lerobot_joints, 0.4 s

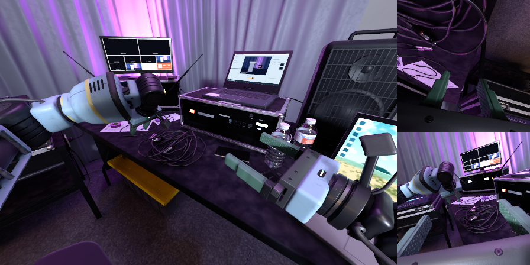R joints 82 9 -36 120 -121 48 -3, 494 96 235, 27 96 7, 96 -28 0, 110. L joints 147 67 -97 102 64 -114 -68, 524 525 143, 6 60 -80, -100 4 -4, 45. Torso joints 222. Head 34 28. Camera 245 51 397, 73 50 -48, 56 -83 0
{"right_j1.pos": 82.3, "right_j2.pos": 8.8, "right_j3.pos": -35.8, "right_j4.pos": 120.4, "right_j5.pos": -120.7, "right_j6.pos": 48.1, "right_j7.pos": -3.0, "right_grip.pos": 100, "left_j1.pos": 147.5, "left_j2.pos": 67.2, "left_j3.pos": -97.4, "left_j4.pos": 101.5, "left_j5.pos": 63.9, "left_j6.pos": -114.4, "left_j7.pos": -67.7, "left_grip.pos": 41, "t1.pos": 221.9, "pan.pos": 34.3, "tilt.pos": 28.5}

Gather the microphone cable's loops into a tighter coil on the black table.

{"right_j1.pos": 82.3, "right_j2.pos": 8.7, "right_j3.pos": -35.8, "right_j4.pos": 120.5, "right_j5.pos": -120.9, "right_j6.pos": 48.2, "right_j7.pos": -2.9, "right_grip.pos": 100, "left_j1.pos": 159.6, "left_j2.pos": 59.4, "left_j3.pos": -125.7, "left_j4.pos": 105.4, "left_j5.pos": 67.6, "left_j6.pos": -114.3, "left_j7.pos": -48.0, "left_grip.pos": 28, "t1.pos": 221.8, "pan.pos": 34.2, "tilt.pos": 28.4}
